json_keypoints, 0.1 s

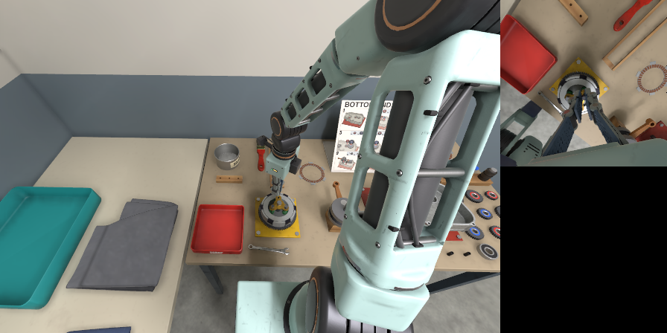R 401 54 145, 0 0 -100, 86 -51 0, 9. Base. Camera -4 136 753, 63 1 -77, 2 -100 0
{"arm": {"points": [400.5, 54.3, 264.7, 388.5, 61.4, 144.6, 413.3, 46.8, 144.7]}, "base": [0.0, 0.0, 0.000]}

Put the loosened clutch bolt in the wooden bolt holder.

{"arm": {"points": [416.9, 80.0, 286.8, 409.1, 85.4, 166.8, 425.6, 74.1, 166.9]}, "base": [-0.1, 0.1, 0.000]}
